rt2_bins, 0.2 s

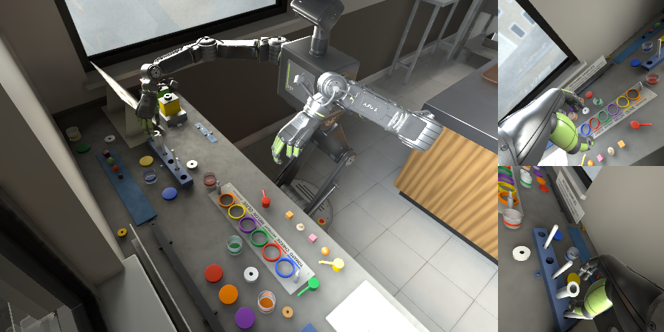R 654 -254 145, 0 -1 -100, 72 69 -1, 48, tips 15 16 125, 24 79 125, 6 78 125, -10 40 66, -21 39 59. L 425 328 347, -1 0 -100, -100 0 1, 58, tips 15 -11 124, 24 -83 125, 7 -83 125, -10 -40 66, -22 -39 60. Base. Camera 872 785 962, -38 -57 -73, -83 55 1

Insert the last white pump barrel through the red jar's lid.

0 127 127 115 129 127 130 128 128 128 128 128 128 128 128 128 128 128 128 128 128 128 128 128 128 128 128 128 128 102 128 128 128 128 128 128 128 128 128 128 128 128 128 128 128 128 128 128
